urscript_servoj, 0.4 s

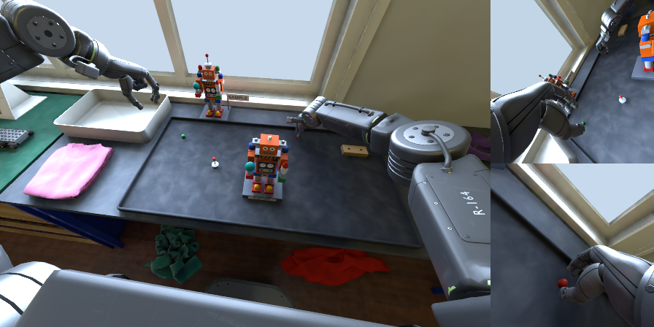R joints 85 15 -114 49 73 -39 51, 717 -130 35, 0 -1 -100, 100 1 0, 28, tips 13 19 104, 20 59 105, 5 59 105, -8 34 56, -18 33 50. L joints 132 75 -119 107 103 -61 1, 502 318 282, 0 -1 -100, -87 50 0, 27, tips 13 -19 104, 20 -60 106, 5 -59 105, -8 -34 56, -18 -33 50. Torso joints 612. Base. Camera 128 12 555, 61 8 -79, 14 -99 0
servoj([1.4903, 0.2617, -1.9954, 0.8537, 1.2815, -0.6879, 0.8847]) # right
rq_move(167) # right
set_thumb([0.013, 0.019, 0.104]) # right
set_index([0.020, 0.059, 0.105]) # right
set_middle([0.005, 0.059, 0.105]) # right
set_ring([-0.008, 0.034, 0.056]) # right
set_little([-0.018, 0.033, 0.050]) # right
servoj([2.3063, 1.3005, -2.0844, 1.8673, 1.8010, -1.0580, 0.0123]) # left
rq_move(168) # left
set_thumb([0.013, -0.019, 0.104]) # left
set_index([0.020, -0.060, 0.106]) # left
set_middle([0.005, -0.059, 0.105]) # left
set_ring([-0.008, -0.034, 0.056]) # left
set_little([-0.018, -0.033, 0.050]) # left
set_torso([0.612])
set_base([0.000, 0.000, 0.0000])

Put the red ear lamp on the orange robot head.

servoj([1.4757, 0.2621, -1.9912, 0.8405, 1.2866, -0.6745, 0.8743]) # right
set_thumb([0.013, 0.019, 0.105]) # right
set_little([-0.017, 0.032, 0.050]) # right
servoj([2.3059, 1.2993, -2.0839, 1.8698, 1.7997, -1.0573, 0.0163]) # left
rq_move(167) # left
set_thumb([0.013, -0.019, 0.105]) # left
set_ring([-0.008, -0.034, 0.055]) # left
set_base([0.000, 0.000, -0.0001])
